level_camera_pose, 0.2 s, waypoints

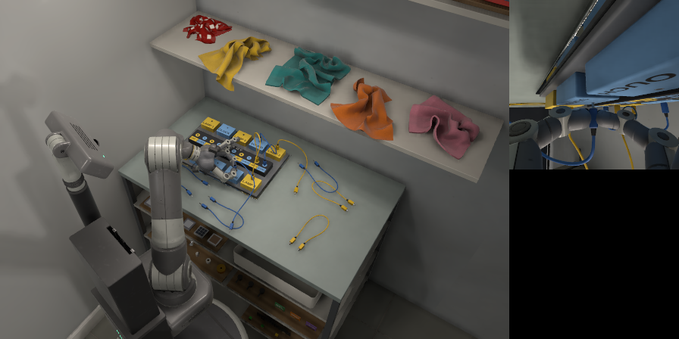R -70 1326 1202, 84 53 6, -1 -10 99, 5, tips 0 -16 157, 30 126 155, 0 12 159, -30 126 155. Base. Camera 1381, 0 74 67, 100 0 0
R483831550584553506499490599005t500500500i500500500m500500500r500500500 B500500500

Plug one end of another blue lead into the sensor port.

R483832550584553506499490599000t500511493i500499500m500480489r500500499
